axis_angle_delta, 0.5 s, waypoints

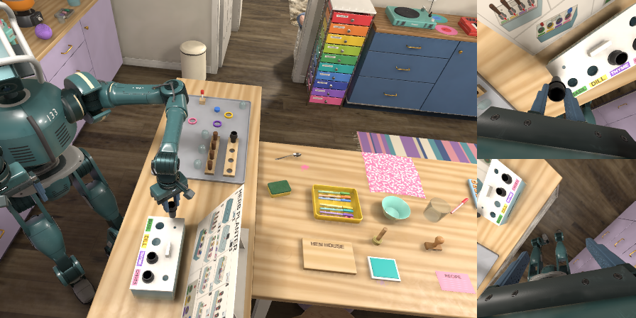R 383 -165 378, 0 0 -100, 0 -100 0, 110. L 509 190 167, -1 -1 -100, -12 -99 1, 30. Base. Camera 1055 -180 1084, -42 55 -72, 74 66 7

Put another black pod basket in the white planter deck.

right position: 0.0 0.0 0.0
left position: 2.7 -9.6 -1.1; rotation: -0.01 0.00 -1.00 12.7; gripper: 2.7
base: 0.0 0.0 0.0
